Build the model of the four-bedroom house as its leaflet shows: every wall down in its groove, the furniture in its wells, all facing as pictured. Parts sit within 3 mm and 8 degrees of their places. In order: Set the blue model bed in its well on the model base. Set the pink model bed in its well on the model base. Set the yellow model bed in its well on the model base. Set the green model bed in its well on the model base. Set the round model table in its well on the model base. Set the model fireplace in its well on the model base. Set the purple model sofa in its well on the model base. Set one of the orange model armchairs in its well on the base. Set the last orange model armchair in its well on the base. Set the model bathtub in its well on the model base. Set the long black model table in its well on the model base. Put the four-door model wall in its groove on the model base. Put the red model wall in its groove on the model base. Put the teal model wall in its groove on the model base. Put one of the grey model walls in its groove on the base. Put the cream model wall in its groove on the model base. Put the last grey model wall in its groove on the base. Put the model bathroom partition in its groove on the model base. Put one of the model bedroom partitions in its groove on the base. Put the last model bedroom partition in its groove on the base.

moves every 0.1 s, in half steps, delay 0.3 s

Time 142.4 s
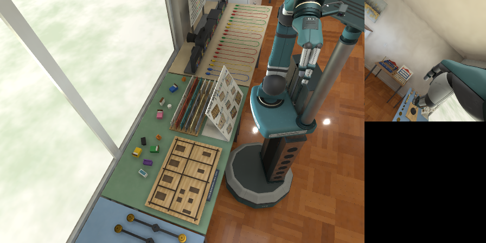C555 R563617359489588453472452417036t515512625i515582626m506544574e591647471

B527499439
B530498432
B532498427
R497500503 B533498425
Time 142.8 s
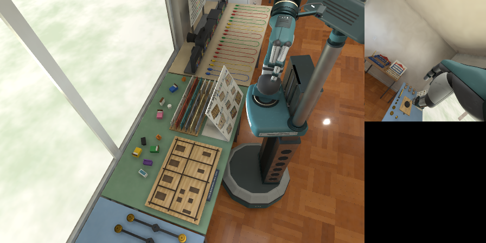C555 R543617365483588455462452421036t515512625i515582626m506544574e587647472

B533498425
B532498428
R502500500500500500500 B530498433
B526499442
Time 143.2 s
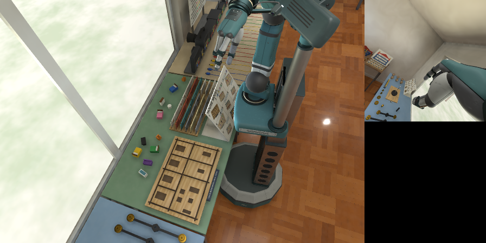C555 R511617381474588460446452431036t515512625i515582626m506544574e577647475

B521499453
B516499464
B510500477
hold
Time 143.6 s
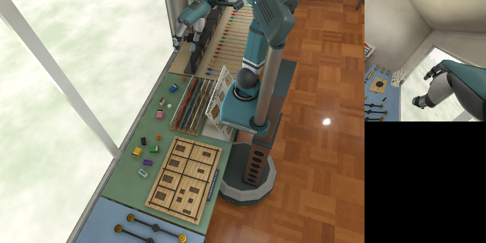C555 R486618400467588465434452442036t515512625i515582626m506544574e568647480

R504498498
hold
hold
hold
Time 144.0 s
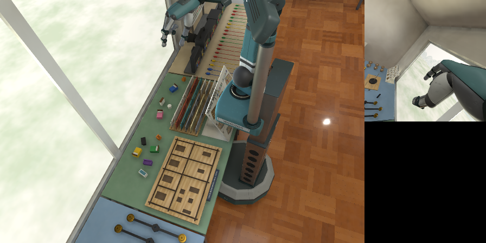C555 R480617406465588467430452446036t515512625i515582626m506544574e566647483

R478512516500508498500
R458524532502516498500
R432540550502524496500
R414550564502530496500
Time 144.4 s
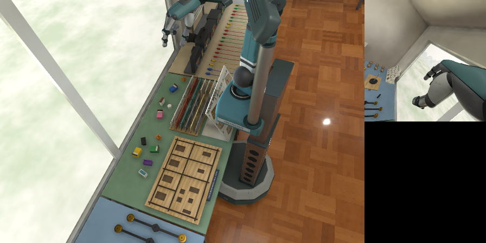C555 R480617406465588468430452447036t515512625i515582626m506544574e566647482

R404558574504532494500
R406562580504532494500
R412568588504532494500
R422574594502530496500
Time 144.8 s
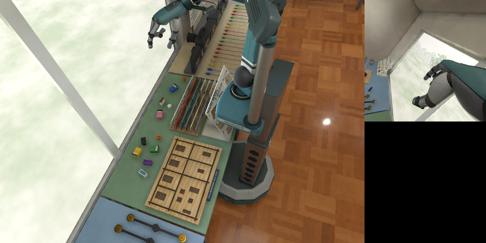C555 R465627417463589475420455460036t515512625i515582626m506544574e567647481

R430578598502530496500
R436580598502528494500
R438584598502528494500
R440588600502526494500
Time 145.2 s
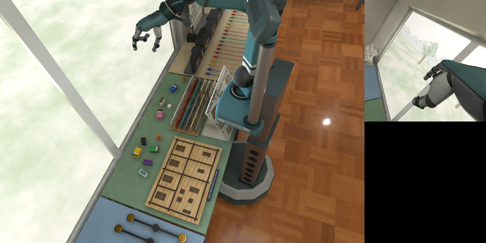C555 R448642435463591484411460478036t515512625i515582626m506544574e567647477

R450594600502526494500
R462598598502524494500
R470600596500522494500
R474602594500522494500
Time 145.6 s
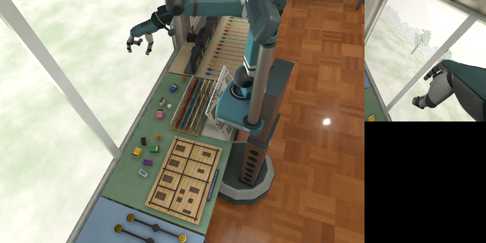C555 R436660454465593492407465495036t515512625i515582626m506544574e566646474

R474606596500522494500
R474606596500522494500
R476606594500520494500
R480606592500520494500
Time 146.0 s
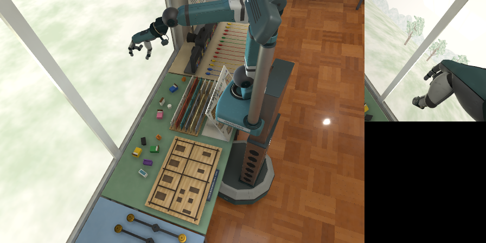C555 R429681473469595497406469511036t515512625i515582626m506544574e562646472

R488610590500520494500
R496612586498518494500
R500614584498518494500
R502614584498518494500
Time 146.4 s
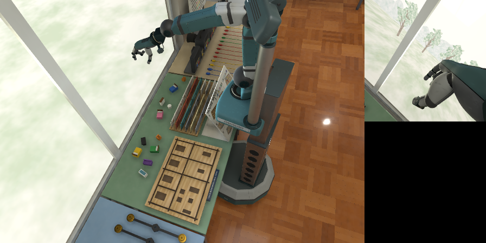C555 R425704492473596500407474525036t515512625i515582626m506544574e554645472

R504616584498516494500
R504616582498516494500
R504616582498516494500
R504616582498516494500
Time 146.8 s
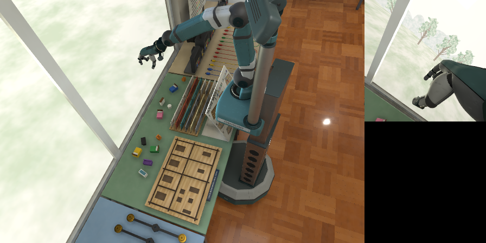C555 R425728508478597501410479537036t515512625i515582626m506544574e542646475

R506616582498516496500
R508616580498516496500
R514616578498516494500
R520618576498516494500
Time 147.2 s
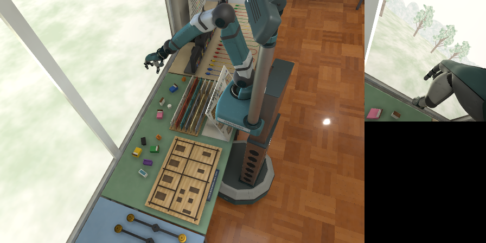C555 R426753525482598501414484548036t515512625i515582626m506544574e527650484

R524618574498516496500
R526618572498516496500
R526618572496514496500
R526618572496514496500
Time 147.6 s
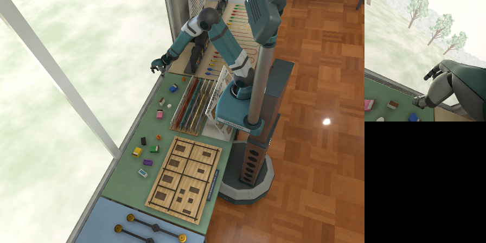C555 R429778540486599500419489558036t515512625i515582626m506544574e512660496

R526618572496514496500
R528620570496514496500
R528618570496514496500
R526614568496514496500
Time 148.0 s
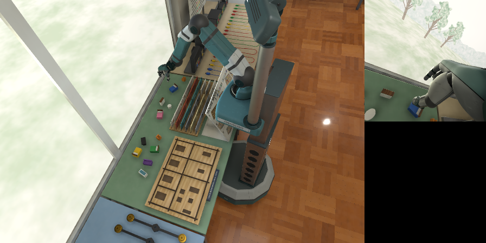C555 R434803555490599499426493567036t515512625i515582626m506544574e501675510

R522602562498512498500
R520586552498510498500
R516564540498508498500
R510542526
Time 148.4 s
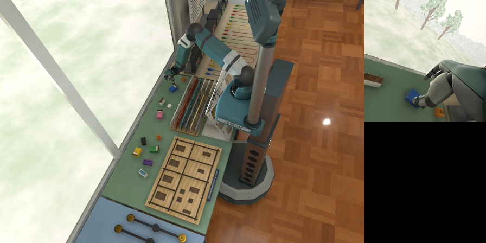C555 R439827568493600496433498574036t515512625i515582626m506544574e495695523

R508522514
R504506506
R502500502500500500500
hold
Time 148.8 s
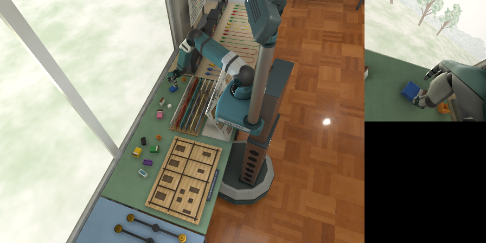C555 R442839575494600495437500577036t515512625i515582626m506544574e495708530

R500500500
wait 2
R498512494t500504500i500497500
R496524490t500512499i500489499m500500498
R496530492t500505500i500495500m500499500
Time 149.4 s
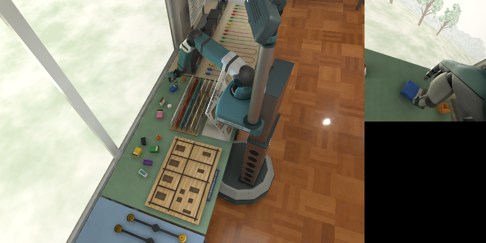C555 R442840576494600495437500577036t515512625i515582626m506544574e495709530

R498530498t501514498i501486498m500500498
R500528500t500496500i500504500m500500501
R500522500
R500514500500500500500t499491501i499509501
